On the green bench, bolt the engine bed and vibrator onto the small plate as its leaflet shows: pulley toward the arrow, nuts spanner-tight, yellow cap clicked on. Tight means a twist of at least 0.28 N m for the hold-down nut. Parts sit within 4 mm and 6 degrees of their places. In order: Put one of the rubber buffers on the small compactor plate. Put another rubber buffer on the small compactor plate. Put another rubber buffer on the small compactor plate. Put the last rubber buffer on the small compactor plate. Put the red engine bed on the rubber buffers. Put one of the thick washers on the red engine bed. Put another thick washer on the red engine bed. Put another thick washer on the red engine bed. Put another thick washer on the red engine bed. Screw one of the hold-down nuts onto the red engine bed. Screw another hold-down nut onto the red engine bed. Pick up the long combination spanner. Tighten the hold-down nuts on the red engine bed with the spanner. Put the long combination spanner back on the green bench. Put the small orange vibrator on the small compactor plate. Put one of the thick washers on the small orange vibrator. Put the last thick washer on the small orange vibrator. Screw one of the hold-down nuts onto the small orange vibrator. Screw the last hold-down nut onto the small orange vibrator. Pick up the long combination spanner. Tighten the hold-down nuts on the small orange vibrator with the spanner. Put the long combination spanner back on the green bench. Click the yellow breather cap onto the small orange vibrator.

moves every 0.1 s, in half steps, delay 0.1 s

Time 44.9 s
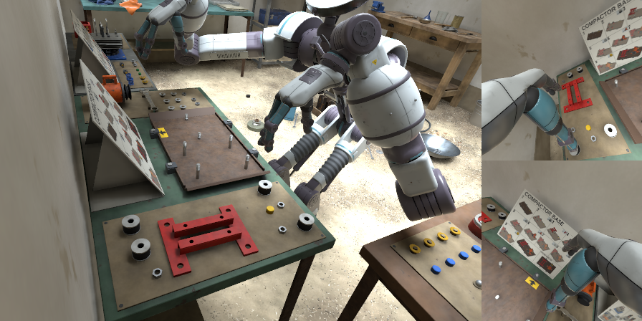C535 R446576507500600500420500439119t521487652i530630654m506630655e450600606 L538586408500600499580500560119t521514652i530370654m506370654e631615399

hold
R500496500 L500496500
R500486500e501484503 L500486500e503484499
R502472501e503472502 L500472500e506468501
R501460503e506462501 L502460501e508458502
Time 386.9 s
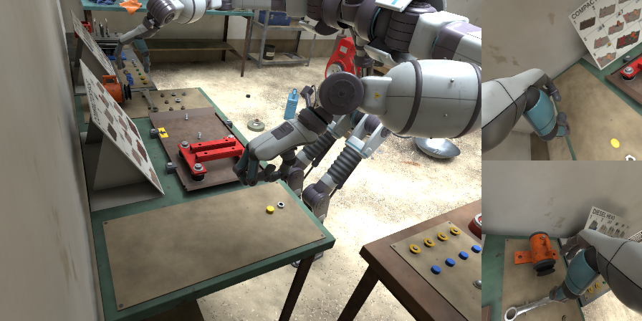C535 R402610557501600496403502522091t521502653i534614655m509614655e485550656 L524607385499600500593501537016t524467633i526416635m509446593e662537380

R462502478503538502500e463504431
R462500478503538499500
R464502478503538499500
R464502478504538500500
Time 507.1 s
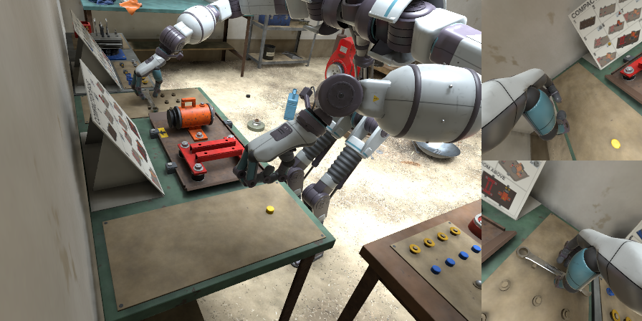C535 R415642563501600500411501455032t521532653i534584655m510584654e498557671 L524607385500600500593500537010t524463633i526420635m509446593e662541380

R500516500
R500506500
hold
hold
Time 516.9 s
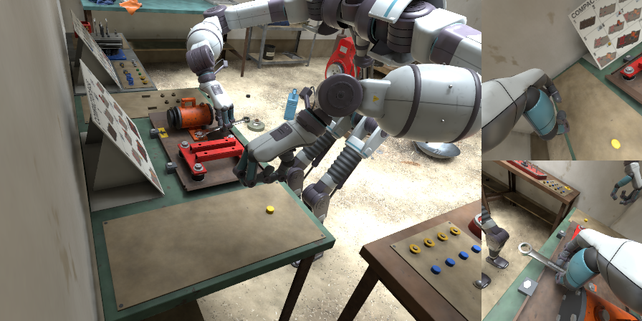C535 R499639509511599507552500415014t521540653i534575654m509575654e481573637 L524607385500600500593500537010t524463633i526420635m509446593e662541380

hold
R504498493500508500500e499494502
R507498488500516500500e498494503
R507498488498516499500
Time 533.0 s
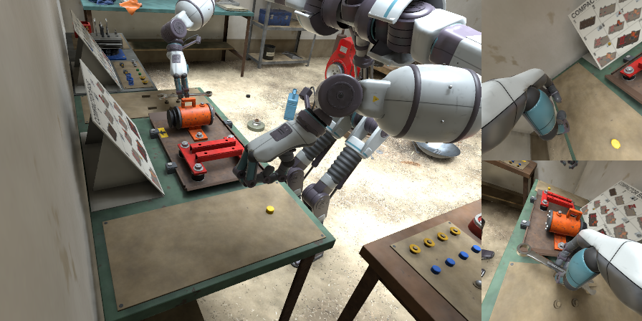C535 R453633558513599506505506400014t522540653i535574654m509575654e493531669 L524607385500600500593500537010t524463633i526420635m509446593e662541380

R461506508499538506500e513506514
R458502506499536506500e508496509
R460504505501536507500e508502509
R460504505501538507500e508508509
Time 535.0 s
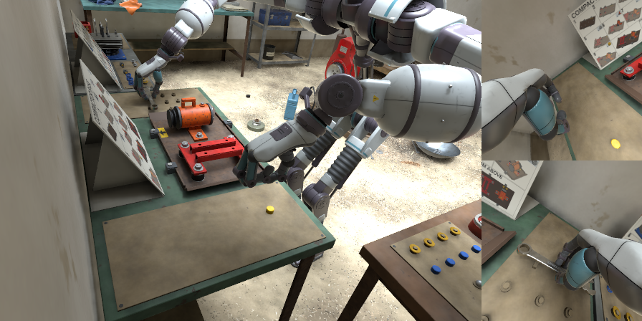C535 R416642563499600500409499458014t522540653i535575654m509575654e491538666 L524607385500600500593500537010t524463633i526420635m509446593e662541380

hold
R500504500t502522493i497490497
R498508499500498500500
R498510499500496500500
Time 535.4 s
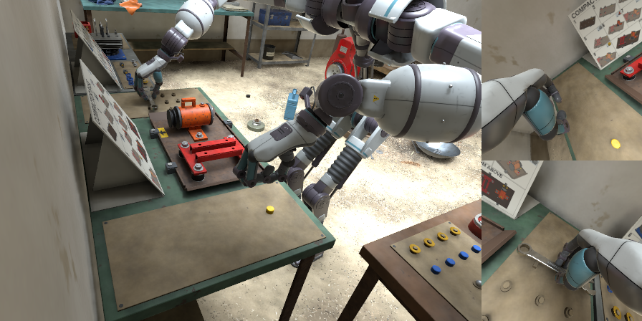C535 R416642563499600500409499458014t522540653i534575654m509575654e491538666 L524607385500600500593500537010t524463633i526420635m509446593e662541380

R500510500
R500508500498498499500
R500506500t501516495i499492497m499492497
R500502500500498500500t500506499i500497499m500497499
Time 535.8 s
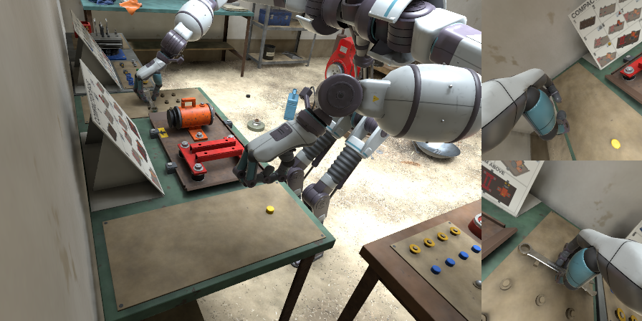C535 R415645563500600500410499456014t522540653i533575654m509575654e490539666 L524607385500600500593500537010t524463633i526420635m509446593e662541380

Rt500499500i500501500m500501500
R500500500
Ri500501500m500501500
Rt500500499i500501500m500501500
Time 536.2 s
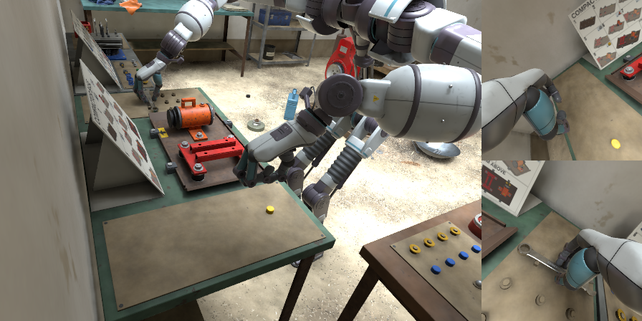C535 R416645563500600500410499455018t522538653i533577655m509576654e490539666 L524607385500600500593500537010t524463633i526420635m509446593e662541380

Rt500498500i500503500m500503500
Rt500493500i500507500m500507500
Rt500493500
Rt500496500
Rm500502500
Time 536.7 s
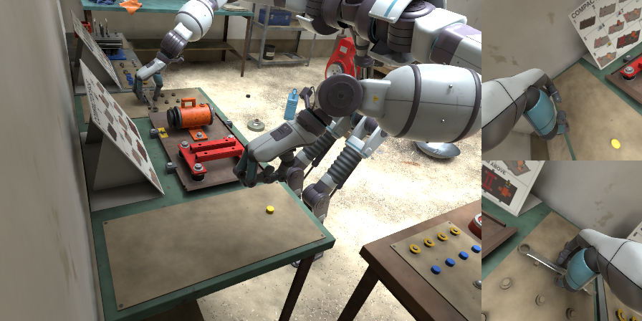C535 R415645563500600500410499455029t521533653i533582654m509582654e490539666 L524607385500600500593500537010t524463633i526420635m509446593e662541380

hold
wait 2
R500480500 L503496506500502500500
R501458503 L508494514500506500500
R508436511500498500500e519472524 L513506521500516500500
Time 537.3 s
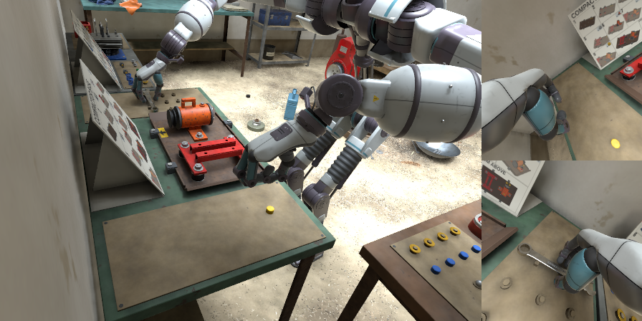C535 R416645563500600500410500455032t521532653i533584655m509584654e491538666 L524607385500600500593500537010t524463633i526420635m509446593e662541380

R516426525 L516526525500524500500t500502500i500498500
R523418536500494500500 L516540525500530500500t500505500i499495500
R529420546501492498500 L517544528502534501500i499495500
R529422551501492498500 L517544528502536501500
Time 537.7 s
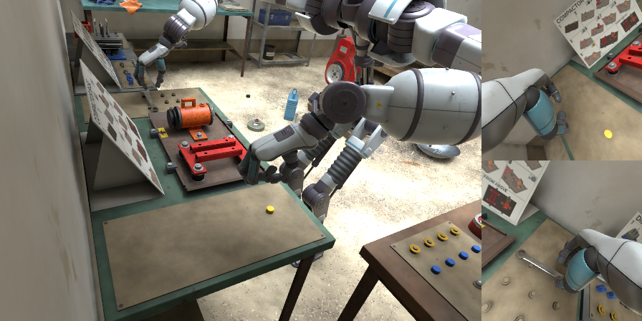C535 R418628568499600500412499453032t521532653i533584655m509584654e498533674 L527612390500600499598500520013t524465633i526418635m509446593e665541381

R528426548501494498500 L515544527500536500500
R525438542501494498500 L515546527500534500500
R520452534501494498500 L515548527502534501500
R514466524 L516548525502534501500
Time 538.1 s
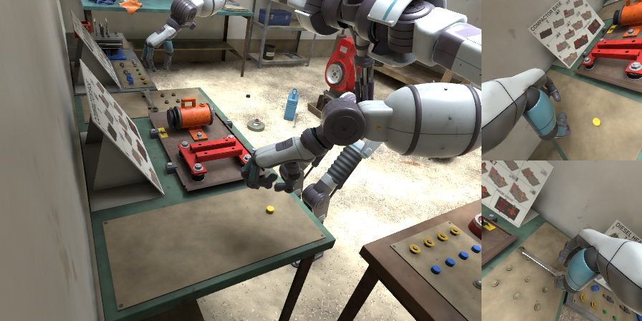C535 R425612578499600500414499449032t521532653i533584655m509584654e510533686 L531621396499600499600501494017t524468633i525415635m509446593e666542382

R510478515 L514546524500534500500
R503488506 L513544526501534498500
L512542523501532498500
L511538518501528498500
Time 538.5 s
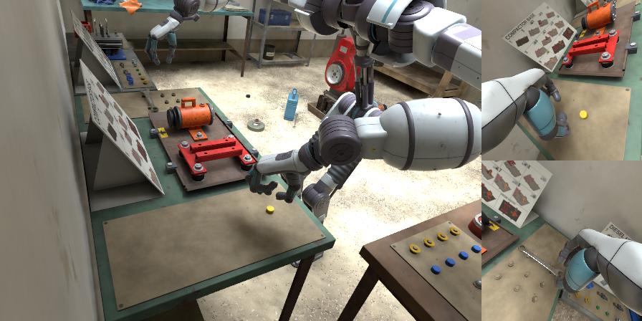C535 R427607582499600500415500448032t521532653i533584655m509584654e515533689 L534631402499600499595501468017t524468633i525415635m509446593e665544381

L508532514500522500500
L505524507500514500500
L503520504
L499512502
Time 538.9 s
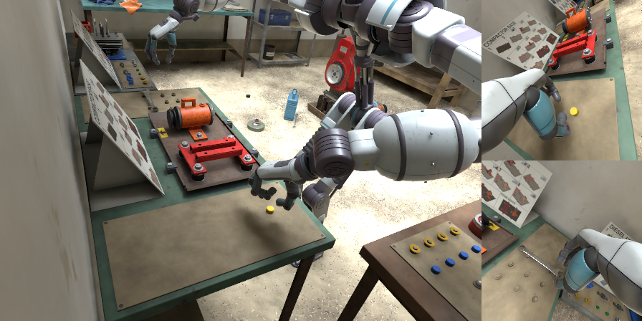C535 R427607582500600500415500448032t521532653i533584655m509584654e515533689 L536638404499600499588500453017t524468633i525415635m509446593e662547381

hold
L500500500
hold
L502502501
L504514509
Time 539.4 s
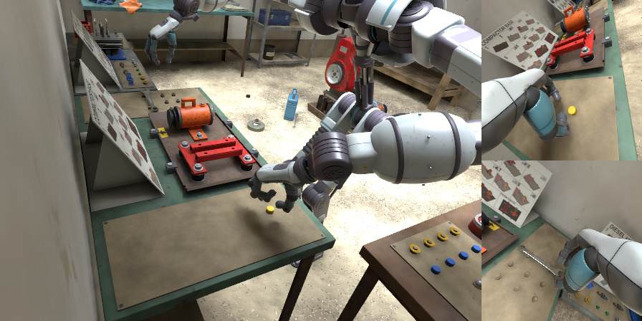C535 R427607582500600500415500448032t521532653i533584655m509584654e515533689 L536640405500600499588500453017t524468633i525415635m509446593e662547381

L509530517500502500500
L509540517
L506542510500500500500
L503532506
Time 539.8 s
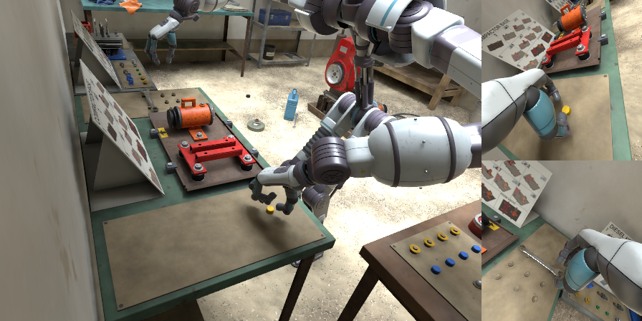C535 R427607582500600500415500448032t521532653i533584655m509584654e515533689 L537645407500600499588500452017t524468633i525415635m509446593e661549381

L502520501e492500498
hold
hold
L500500500
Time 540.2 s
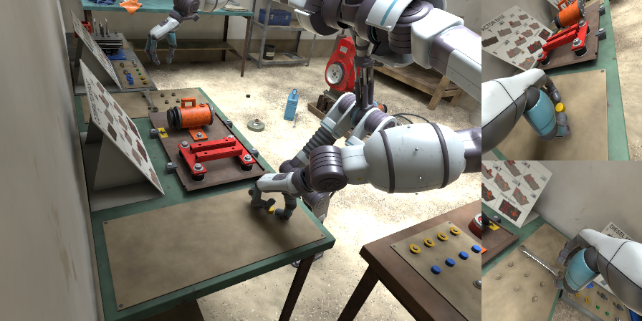C535 R427607582500600500415500448032t521532653i533584655m509584654e515533689 L537650408500600500588500452017t524468633i525415635m509446593e660550381

Lt500497500i501504500
Lt500495500i501505500
Li501505500
Li500505500
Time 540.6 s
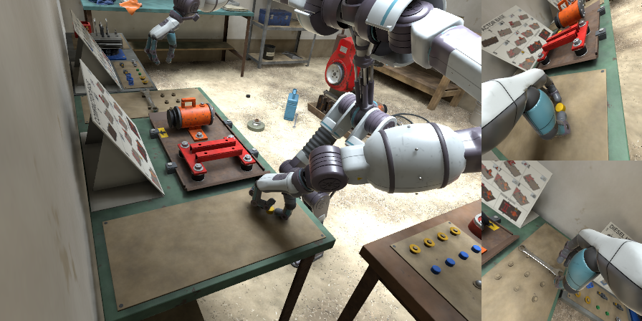C535 R427607582500600500415500448032t521532653i533584655m509584654e515533689 L537650408500600500588500452012t524465633i526419635m509446593e660550381

Li500505500
Lt499499500i500505500
Lt500498500i501505500
Lt500500499i500501499m500500499
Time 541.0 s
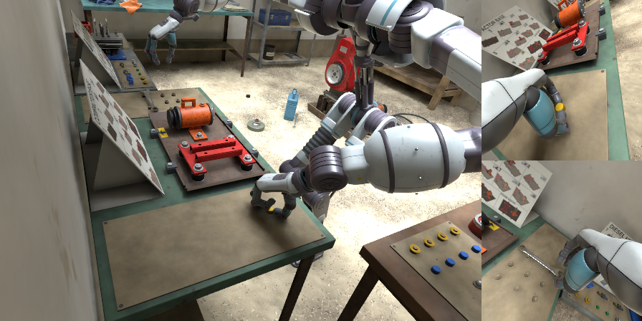C535 R427607582500600500415500448032t521532653i533584655m509584654e515533689 L537650408500600500588500452008t524463634i526424636m509446593e660550381

Lt501498498i501502498m500500496
hold
Lt500496499i500504499m500500496
Lm500500496
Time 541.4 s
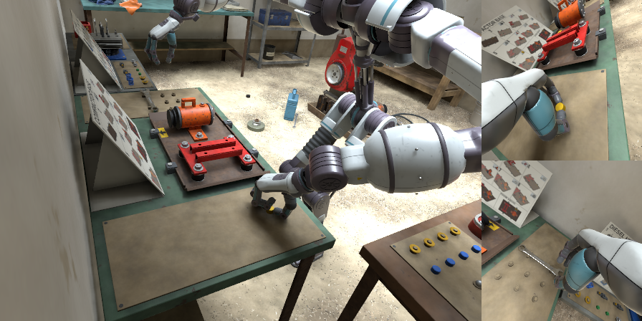C535 R427607582500600500415500448032t521532653i533584655m509584654e515533689 L537650408500600500588500452007t525463632i527425635m509446589e660550381

Lm500500496
Lm500500496
Lt501497499m500500496
L500496500
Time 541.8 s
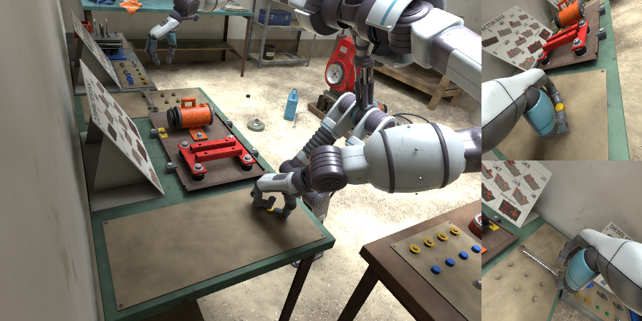C535 R427607582500600500415500448032t521532653i533584655m509584654e515533689 L537650408500600500588500452007t524463633i527425635m509446584e660550381

L500492500m500499497
L500486500
L500484500
L494480506500502500500
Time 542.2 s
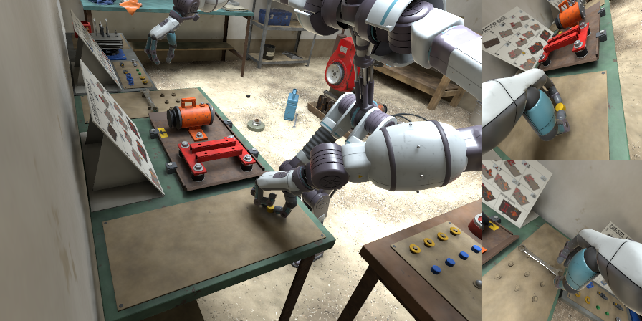C535 R427607582500600500415500448032t521532653i533584655m509584654e515533689 L537648408499600500588500452008t524463633i527425635m509445581e660549381

L483474518500504500500
L467468534500508500500
L452464549500512500500
L440460562501516498500
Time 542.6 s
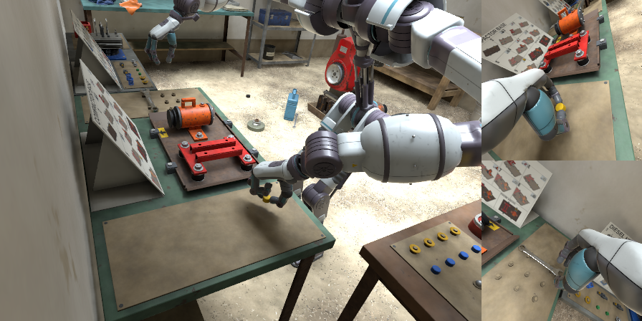C535 R427607582500600500415500448032t521532653i533584655m509584654e515533689 L533642413499600499586500448008t524463633i527425635m509445581e658549380

L433458570501518498500
L428456574500518500500e420522492
L431456578500518500500e414516493
L436460581500518500500
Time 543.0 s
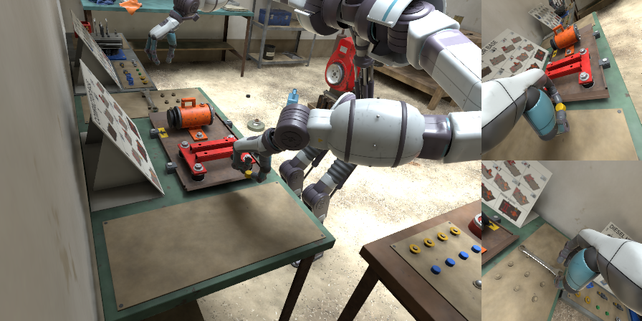C535 R427607582500600501415500448032t521532653i533584655m509584654e515533689 L520634426500600500579500439008t525463633i527425635m509445581e643555379

L440464586500518500500
L446470591500518500500
L450474596500518500500e410516509
L455476601502518501500e408512512
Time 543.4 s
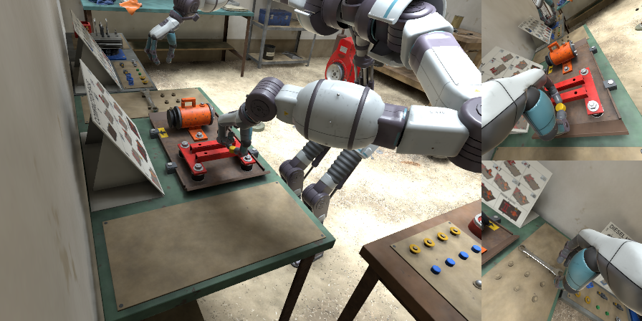C535 R427607582500600501415500448032t521532653i533584655m509584654e515533689 L506626447500600499569499427008t525463633i527425635m509445581e624559379

L457476600502518501500e408512517
L459480601500518500500e406516520
L457476600499518502500e403512526
L457478600501520503500e402510532
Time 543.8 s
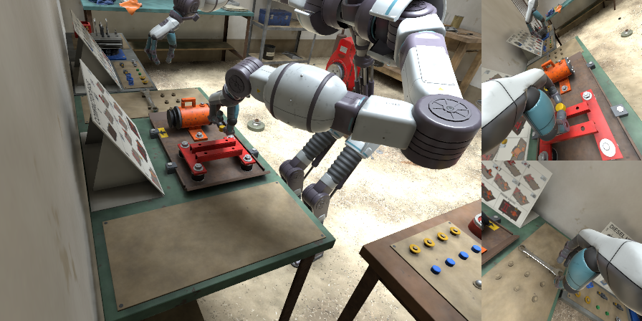C535 R427607582500600501415500448032t521532653i533584655m509584654e515533689 L497621469500600500558500419008t525463633i527425635m509445581e604562383

L457478600502520501500e401508536
L459478601500518500500e400508543
L459478601500518500500e400506547
L458478598502518501500e404502552
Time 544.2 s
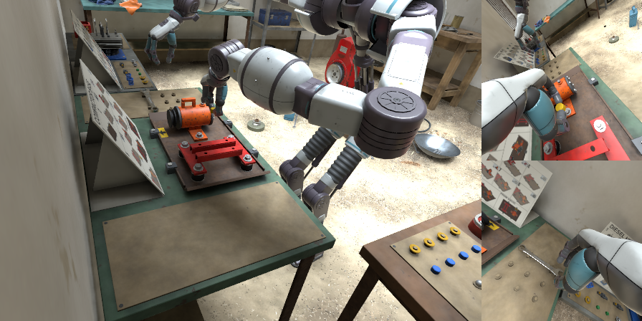C535 R427607582500600501415500448032t521532653i533584655m509584654e515533689 L487616491500600500546500411008t525463633i527425635m509445581e582564391

L460482595502516501500e410500555
L465484586500514500500
L471490571500512500500
L478494552501510503500
